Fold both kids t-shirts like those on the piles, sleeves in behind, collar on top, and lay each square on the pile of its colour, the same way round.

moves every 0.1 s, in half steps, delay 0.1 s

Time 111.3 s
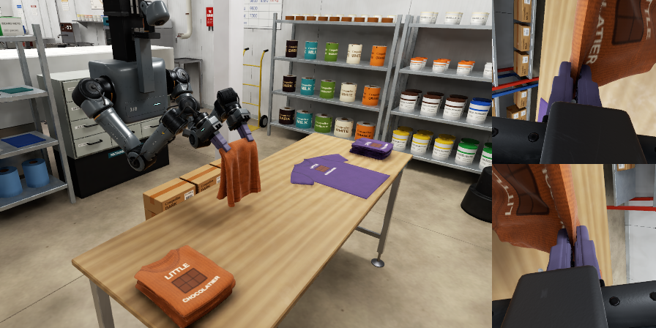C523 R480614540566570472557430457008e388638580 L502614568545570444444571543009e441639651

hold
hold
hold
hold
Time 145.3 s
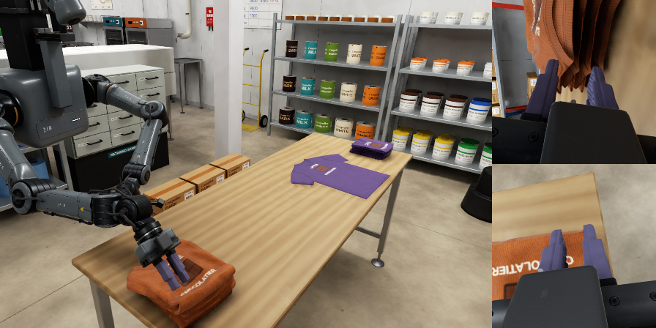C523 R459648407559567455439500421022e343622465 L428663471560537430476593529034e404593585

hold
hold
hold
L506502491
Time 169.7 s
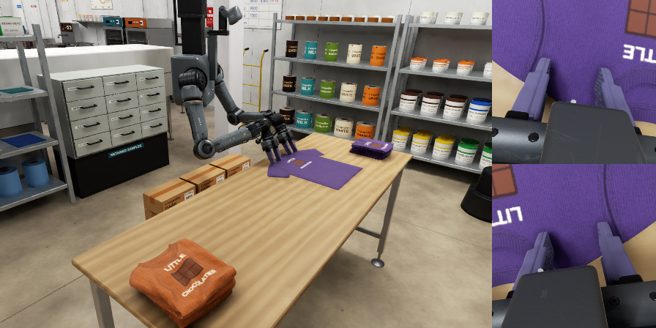C523 R541680673537588471438500421051e446651641 L569680708548580463439501421050e481650791

R472504517500498500500 L472504517
R472504515e486502497 L473504516
R473504513e487502499 L475504515501498501500
R475504515 L476504516
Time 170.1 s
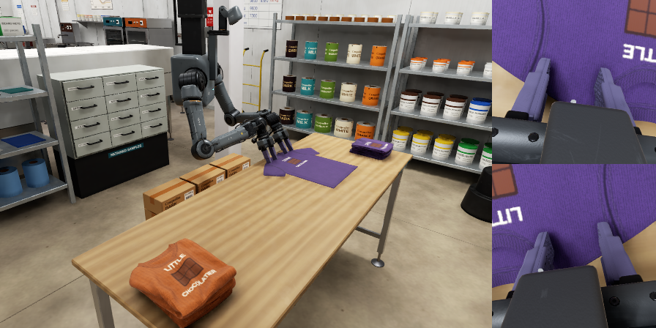C523 R536680676538588471439500421051e444651639 L563680712548580464439501421050e476652795

R478504515 L479504513
R479504513501498501500 L480504512
R482504510 L483504512501500501500
R483504509 L485504510
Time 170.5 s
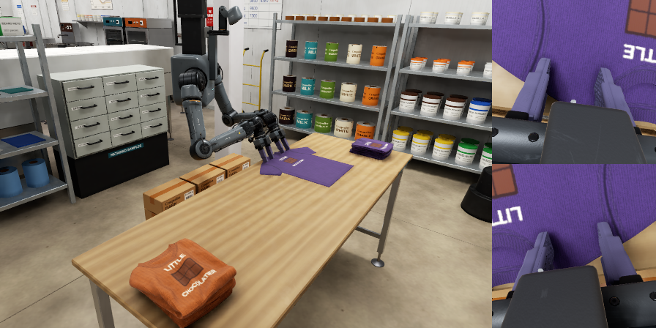C523 R531680679538588472439500421051e442651638 L559680715548580464440501420050e473654797

R489504506 L490504507
hold
R497504503
L499504501
R499502501 L499502501
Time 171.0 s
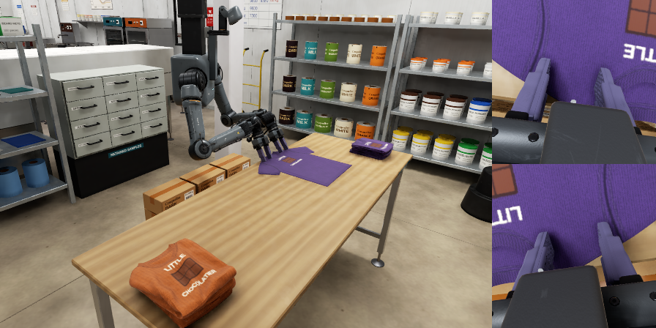C523 R530680680538588472439500420051e442651637 L557680716548580464440500420050e471654798

R504492496500500500500 L499496501501500501500
R513480490 L500488500
R522468483499500499500 L501478496501500501500
R525466480 L504474496
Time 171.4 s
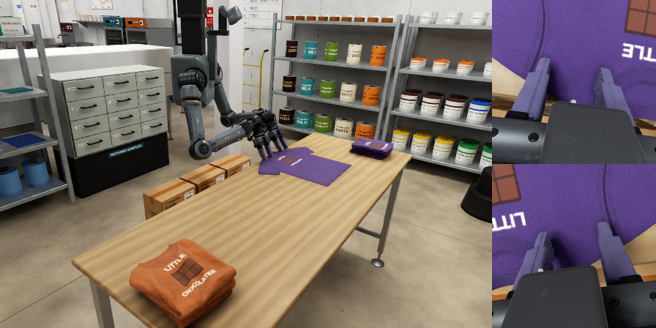C523 R531677678538588472439500420051e442651638 L556678716547581465440501420050e471655796

R528472477499500499500 L503478497501498501500
R529480478 L500484497501498501503
R534488474499500499500 L497488494501500501500
R539494471497500497500 L496490493
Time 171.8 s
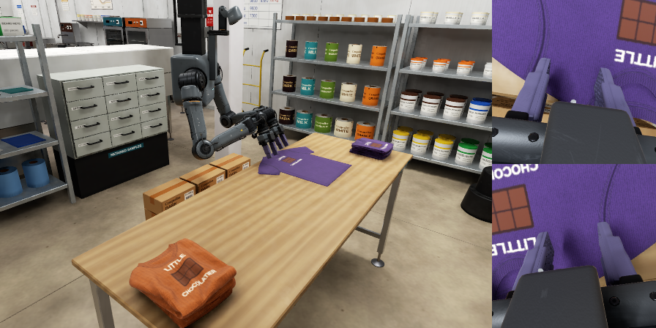C523 R538672673538588471440500420051e445652641 L557674715546582466440501420050e470655791

R548496465 L493492490500500503500
R553498462500500497503 L490492487
R559498457499500496500 L488494483501500501500
R564496454 L487496482
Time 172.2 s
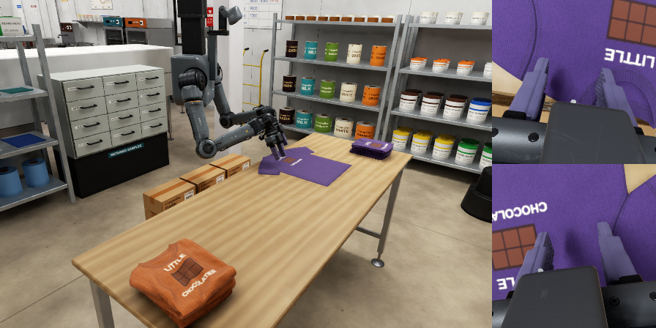C523 R549671665540587470440500420051e449651643 L555672713545583466440500420053e470655788

R567496451497500497500 L487496482501500501500
R570498451 L486496480503500503500
R573498448 L483500475
R574498446499500496500 L480502472
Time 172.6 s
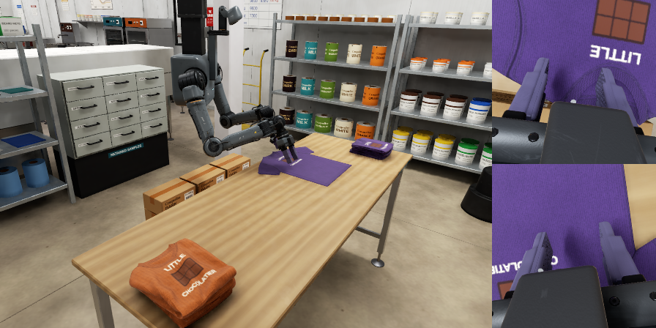C523 R564671654541586469440500420054e457649645 L551671708544584468440501420053e470654786

R574498446 L477502469
R571498446497500497500 L471500464
R568498449497500497500 L467502460
R567498451 L465502455
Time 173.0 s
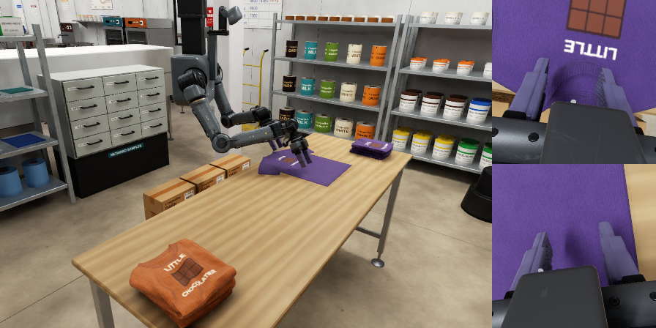C523 R580670642543584467439500420054e468645646 L546671701544584468440501420053e472654786

R563498455499500496500 L465502455
R557498458 L465504455
R550500462497500497500 L465504458
R545498468 L468504461
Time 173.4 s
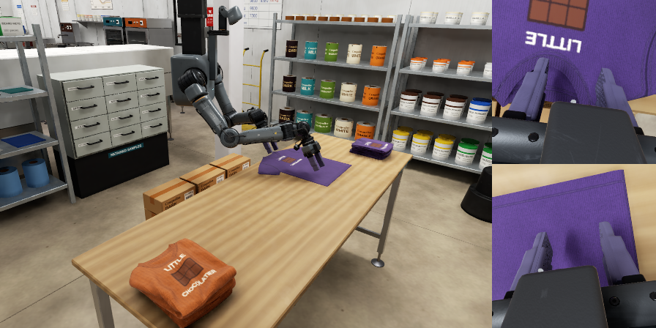C523 R594670632544583466439500421054e479637646 L538672691544584468440501420053e475652785

R536498474497500497500 L473502465
R529500478 L474504469
R520506483 L480504475
R515510490 L487504482
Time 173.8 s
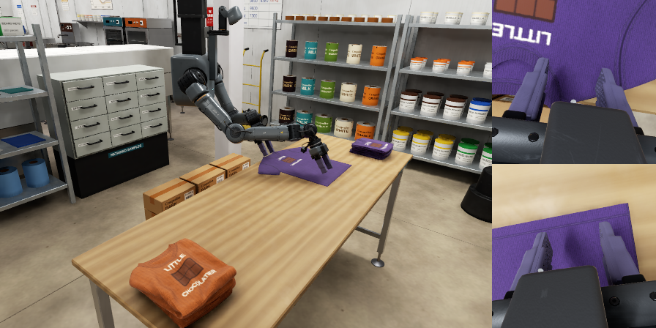C523 R602670626545582465439500421054e486631646 L532673684544584468440501420053e478650782

R514516491 L493508490
R513522490 L496514496
R511524491 L499518499
R510524493 L499520499
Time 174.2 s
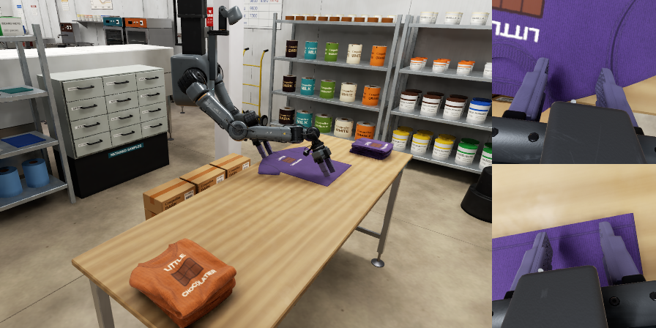C523 R604674624545582465439500421054e489628646 L530674681544584468440501420053e479650782

R508522494 L497518497
R506516494 L499516499
R503510497
hold
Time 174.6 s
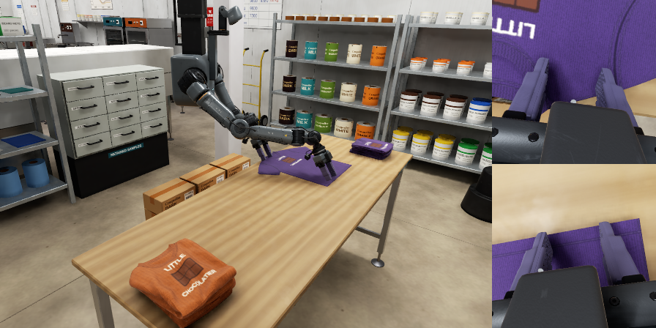C523 R606678622545582465439500421054e491625647 L530678681544584468440501420053e480649783

L499500499
hold
L500500500
R500504500 L500504500e507498504
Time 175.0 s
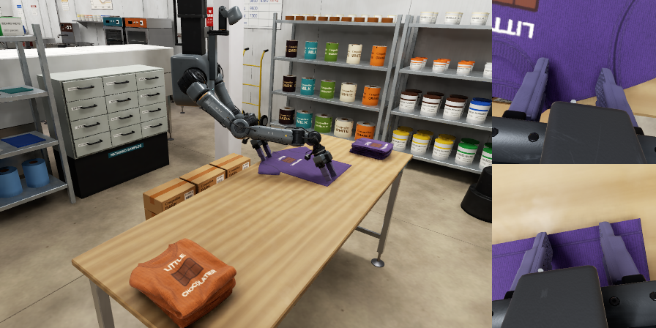C523 R606679622545582465439500421054e491625648 L530679681544584468440501420053e480649783

R500508500 L500508500e509496506
R501508501 L501508501
R501506501500500500494 L501506501500500500494
R501504501
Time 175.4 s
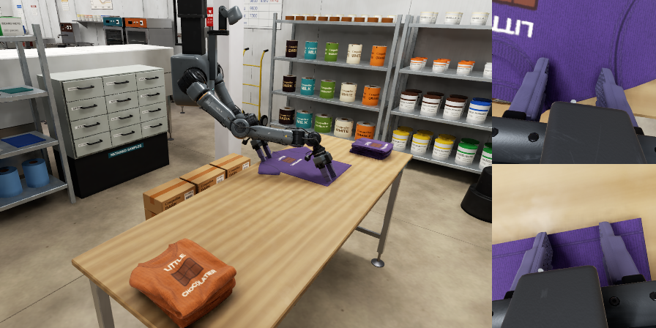C523 R606680622546582465439500421054e492625648 L530680681544584468440501420053e481649783

R501504504500500500490 L501504504500500500490
R501504504 L503504506
R503504506500500500490 L504504507500500500492
R501504504500500500493 L503504508
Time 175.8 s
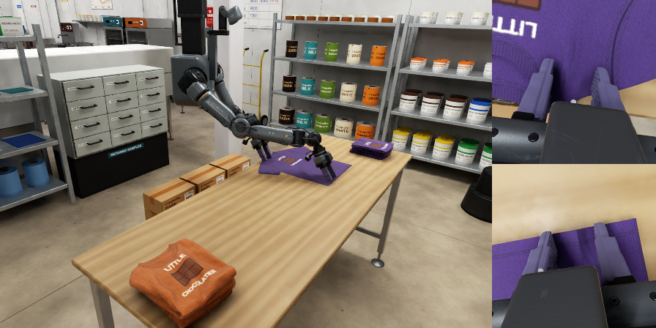C523 R607680623546582465439500421043e492625648 L530680681544584467440500420038e481649784

R500504506500500500490 L502504507501500501495
R500504506 L503504506
R501504504500500500493 L501504504500500500495
R501504504 L502504507
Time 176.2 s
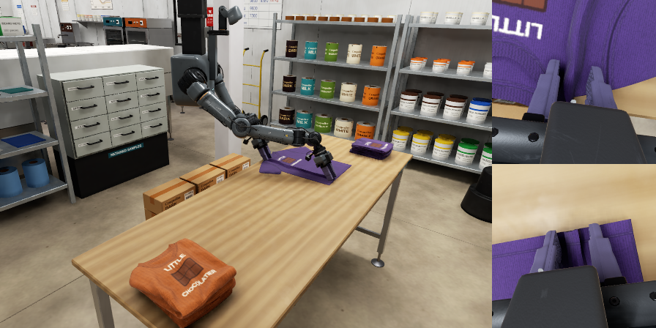C523 R608680624546582465439500420027e493624649 L531680682544584467440500420027e481649784

R501504504501500501495 L502504507500500500494
R501504504 L503504506
R501504504500500500494 L503504506501500501495
R503504506 L502504507
